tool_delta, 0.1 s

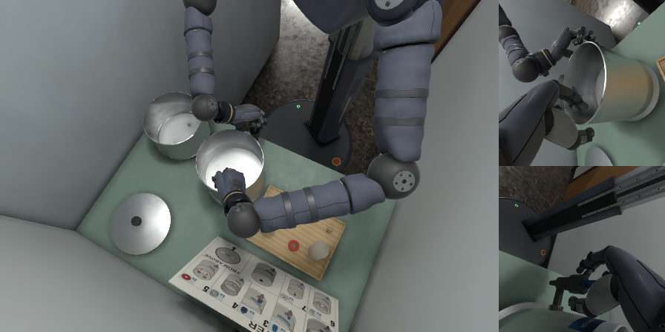R -39 874 443, 30 90 -32, 73 0 68, 41, tips 15 19 125, 23 75 125, 6 75 125, -10 41 66, -21 39 59. L -115 785 215, -47 88 5, -10 0 -99, 32, tips 15 -23 125, 24 -70 125, 6 -71 125, -10 -40 66, -21 -39 59. Base. Camera 995, -6 94 34, 100 6 0

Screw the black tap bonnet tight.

R498502501500500500489t500506500i500495500m501495500r500500499l500500500 L507500513500500500490t500494500i500504500m500505500r500500500l500500500 B500500500
